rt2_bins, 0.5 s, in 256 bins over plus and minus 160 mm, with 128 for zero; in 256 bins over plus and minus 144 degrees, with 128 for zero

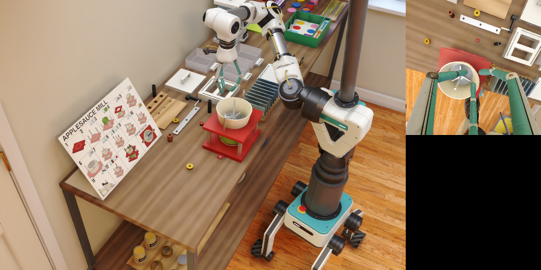R 239 -443 1021, 0 2 -100, -100 -1 0, 33, tips 0 -23 200, 19 11 199, -20 11 199. Base. Camera 1379 442 2119, -54 -48 -69, -67 75 0

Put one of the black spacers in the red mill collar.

0 103 65 67 128 128 128 213 128 128 129 128 128 129 129 128 128 128 128 128
